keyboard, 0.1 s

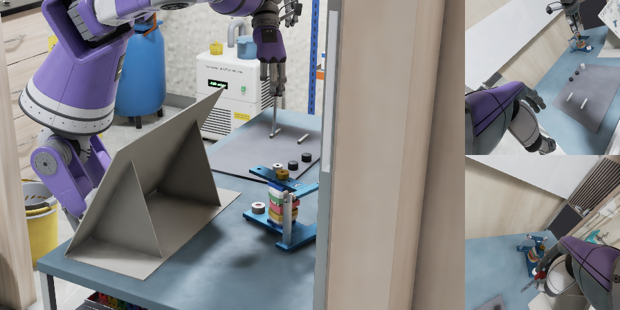R 96 547 1629, 1 100 0, 8 0 -100, 8, tips 15 35 124, 24 59 125, 6 57 124, -10 43 56. L 139 506 2127, 0 100 0, -58 0 81, 58, tips 14 -10 124, 23 -83 126, 6 -83 125, -10 -40 66. Base. Camera 798, 0 40 92, 100 0 0

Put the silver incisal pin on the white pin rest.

R> a6 r1 s23 e1 x8 thumb 1 3 -1 index -1 -1 0
